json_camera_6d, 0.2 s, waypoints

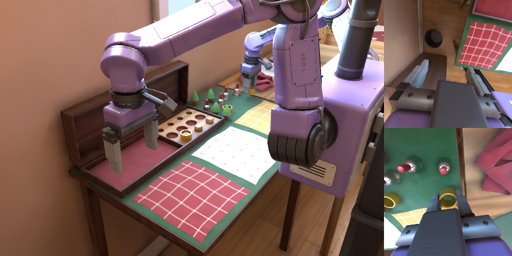R 255 -174 1564, -1 86 51, 61 -40 68, 40. L -122 55 742, -1 86 51, 61 -40 69, 94. Base. Camera 692, 0 -86 -51
{"right": {"position": [0.255, -0.174, 1.564], "rotation": [-0.794, -0.316, 0.520, 0.608, -0.401, 0.685], "gripper": 0.040}, "left": {"position": [-0.122, 0.055, 0.742], "rotation": [-0.794, -0.312, 0.522, 0.608, -0.400, 0.685], "gripper": 0.094}, "base": [0.000, 0.000, 0.000]}

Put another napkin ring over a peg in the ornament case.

{"right": {"position": [0.245, -0.212, 1.529], "rotation": [-0.794, -0.311, 0.522, 0.608, -0.400, 0.686], "gripper": 0.037}, "left": {"position": [-0.123, 0.055, 0.741], "rotation": [-0.794, -0.313, 0.522, 0.608, -0.400, 0.685], "gripper": 0.094}, "base": [0.000, 0.000, -0.001]}
